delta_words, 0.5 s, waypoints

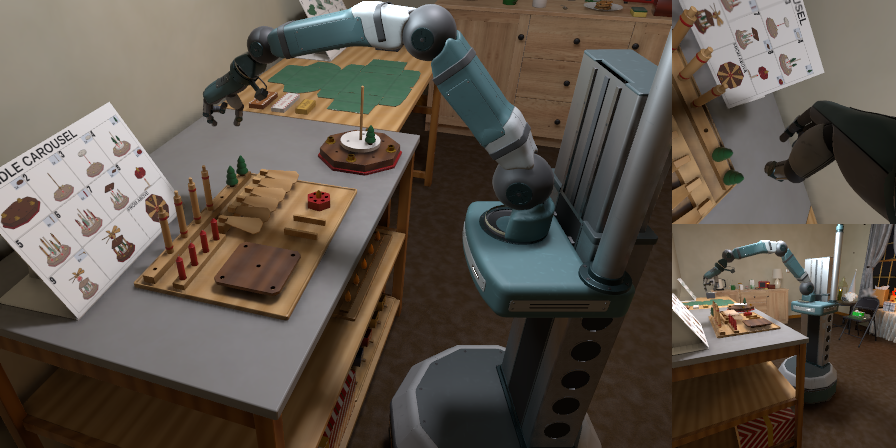R -270 521 1217, -2 94 35, -100 -2 -2, 23, tips 15 21 124, 15 74 126, 6 43 74. Base. Camera 1486, 0 56 83, 100 1 0

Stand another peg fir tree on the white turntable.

R left 3 down 96 near 1 tipaway 0 open 1t500500500i500500500m500500500 B500500500
